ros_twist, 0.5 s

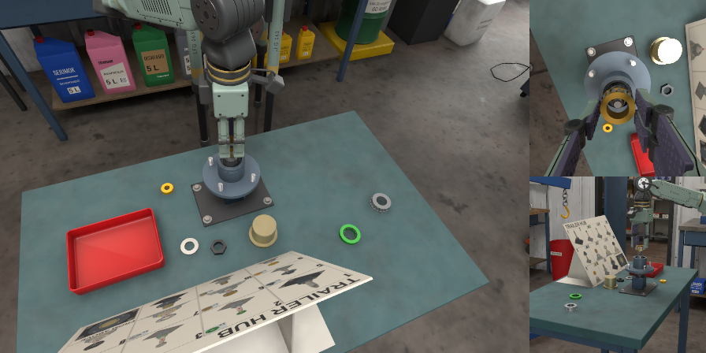R 704 -63 200, 0 0 -100, 100 -2 0, 40. Base. Camera 1107 -88 642, -57 14 -81, 15 99 7

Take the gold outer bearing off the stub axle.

twist: {linear: {x: 0.057, y: 0.126, z: 0.002}, angular: {x: 0.00, y: 0.00, z: 0.00}}
gripper: {position: 0.029}
cmd_vel: {linear: {x: 0.000, y: 0.000}, angular: {z: 0.000}}
